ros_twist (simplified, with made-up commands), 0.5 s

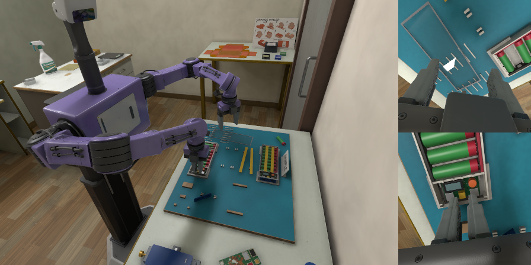R 423 60 56, 0 0 -100, 99 13 0, 14. L 467 321 131, 0 1 -100, -65 -76 -1, 73. Base. Camera 730 -516 723, -36 72 -59, 91 42 -5

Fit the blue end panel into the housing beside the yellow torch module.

right_twist: {linear: {x: 0.093, y: -0.141, z: 0.035}, angular: {x: 0.00, y: -0.01, z: -1.23}}
right_gripper: {position: 0.014}
left_twist: {linear: {x: 0.000, y: 0.000, z: 0.000}, angular: {x: 0.00, y: 0.00, z: 0.00}}
left_gripper: {position: 0.073}
cmd_vel: {linear: {x: 0.000, y: 0.000}, angular: {z: 0.000}}
